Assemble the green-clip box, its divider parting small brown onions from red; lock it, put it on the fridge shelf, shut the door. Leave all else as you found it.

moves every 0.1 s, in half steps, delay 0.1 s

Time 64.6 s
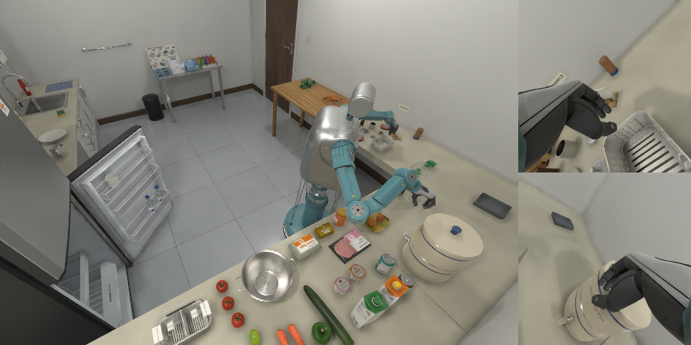C542 R696725439516599495594483470020t516529624i521565626m504564626e606710415 L773772669508600504414509450020t515470625i521436625m504435625e675722657

L498538496
L500536498
L500528498
L500516498
hold
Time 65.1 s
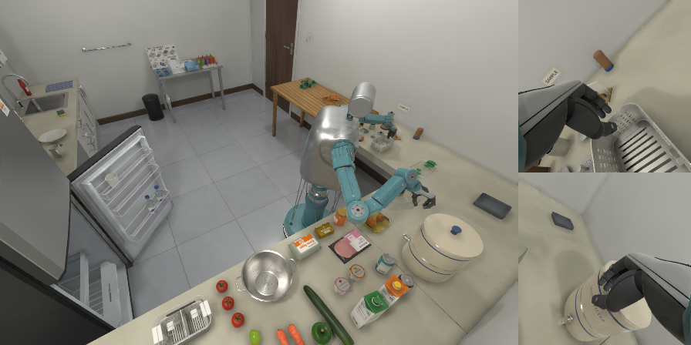C542 R696725439516599495594483470020t516529624i521565626m504564626e606710415 L772781668508600504414509450020t515470625i521436625m504435625e675725654

hold
hold
Lt500494500i500505500m500505500
hold
Lt500494500i500506500m500505500
Lt500494500i500506500m500505500
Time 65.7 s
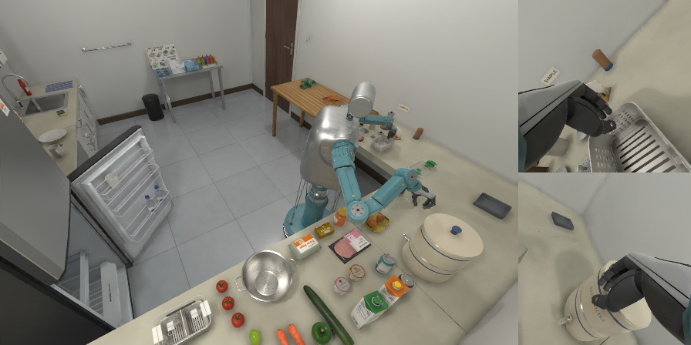C542 R696725439516599495594483470020t516529624i521565626m504564626e606710415 L772782668508600504414509450012t515466625i521440626m504439625e675726654

Lt500495500i500506500m500505500
Lt500495500i500506500m500505500
Lt500495500i500506500m500505500
Lt500498499i500502499
Lt502482493i499512495m500505497
